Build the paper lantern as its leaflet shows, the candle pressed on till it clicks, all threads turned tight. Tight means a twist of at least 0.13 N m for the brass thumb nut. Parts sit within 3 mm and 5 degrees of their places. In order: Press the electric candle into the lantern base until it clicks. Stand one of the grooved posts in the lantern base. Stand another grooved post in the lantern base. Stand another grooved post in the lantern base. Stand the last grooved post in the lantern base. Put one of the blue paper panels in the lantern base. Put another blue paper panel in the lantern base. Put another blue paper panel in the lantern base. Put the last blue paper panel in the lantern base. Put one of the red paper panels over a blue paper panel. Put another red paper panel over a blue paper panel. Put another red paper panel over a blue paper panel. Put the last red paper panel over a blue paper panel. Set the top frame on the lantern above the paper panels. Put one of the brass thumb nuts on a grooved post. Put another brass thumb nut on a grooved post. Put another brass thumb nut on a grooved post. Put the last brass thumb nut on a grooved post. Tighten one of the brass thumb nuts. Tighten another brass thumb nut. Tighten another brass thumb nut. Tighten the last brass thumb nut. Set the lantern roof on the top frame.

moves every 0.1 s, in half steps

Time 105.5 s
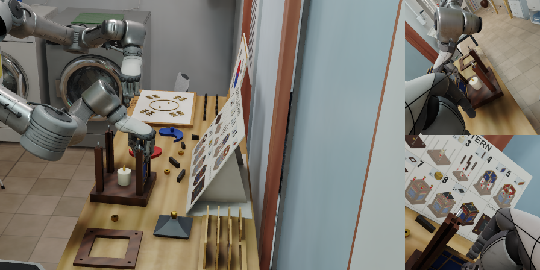C524 R465678605509600500598492482000t516537634i518555635m507548568r489546560e419621522 L444656669500600500491500600017t515473634i516425636m507454580r489456571e384628752

R498498498t500499500i500501500
R498482500
R498460500t500498499i499505501
R498430500t499494499i498511501m500499504r500499503e514460495
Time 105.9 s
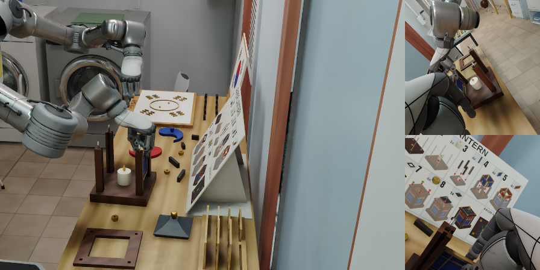C524 R465671605509600500598492482001t516535634i518555636m507548568r489546560e420620522 L444656669500600500491500600017t515473634i516425636m507454580r489456571e384628752

R502412494t499492500i497520501m500498507r500498506e516446491
R520428467t499495501i498512499m500498508r500498508e505446472
R541456438500498502500t500500501i500504499m500500506r500498507
R554478419500496504500i500497499m500501505r500499505
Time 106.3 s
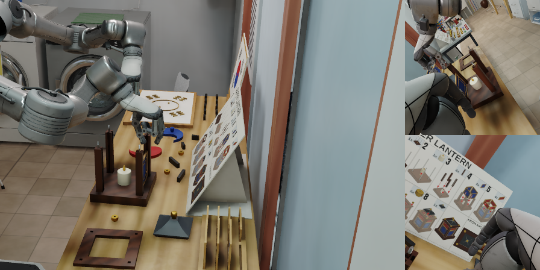C524 R470658598508600500598492483013t515529634i516569635m507546576r489544568e420609515 L444656669500600500491500600017t515473634i516425636m507454580r489456571e384628752

R560488411500496502500t500503500m500500502r500500503
R562490411500496502500t500503500i500498500m500500502
R560492411500496502500t500503500m500500502e474472451
R560494411500496502500t500503500e476470457
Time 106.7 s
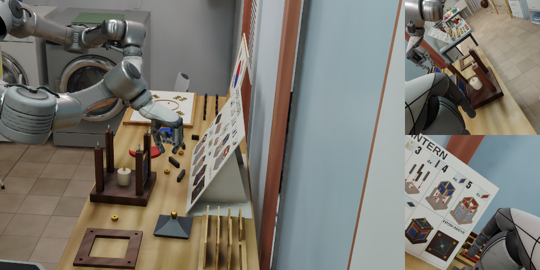C524 R486656577505600500599495486008t516533635i517566635m507547580r489543571e415603503 L444656669500600500491500600017t515473634i516425636m507454580r489456571e384628752

R560498411500496502500e478478465
R560504411500496500500e481484471
R560510411500496500500t500501500
R560518413500496502500
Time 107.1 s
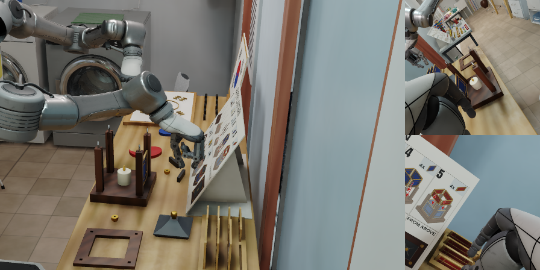C524 R500657558503600500599497490006t516535635i517566635m507547580r489544571e411599496 L444656669500600500491500600017t515473634i516425636m507454580r489456571e384628753

R558524413
R558530413500496500500
R558534415500496500500
R558534415500496500500e513506515
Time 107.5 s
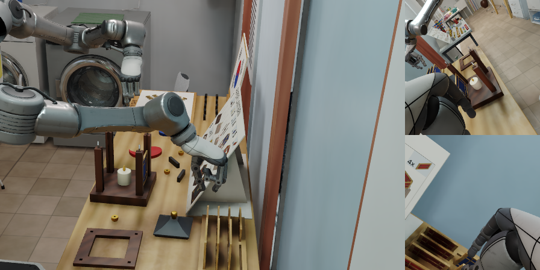C524 R514663539501600501600499493006t516535635i517566635m507547580r489544571e410600496 L444656669500600500491500600017t515473634i516425636m507454580r489456571e385628753

R556534417498496500500
R554538419498498500500
R549544430500498500500
R532544454
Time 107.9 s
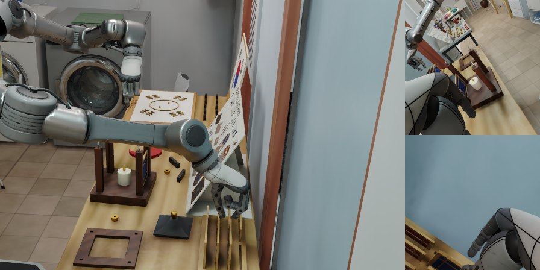C524 R524671524499600501600501495006t516535635i517566635m507547580r489544571e415602503 L444656669500600500491500600017t515473634i516425636m507454580r489456571e384628753

R511542483
R500528498
hold
R498502500498500500500
